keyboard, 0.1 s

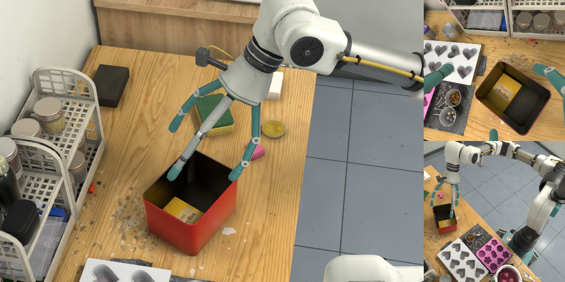R -31 883 789, -49 85 -19, 41 42 81, 141, tips 0 -79 204, 66 37 205, -66 37 205. Camera 1081, 0 73 68, 100 0 0

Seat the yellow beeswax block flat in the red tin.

> d4 r5 s1 i3 e1 z34
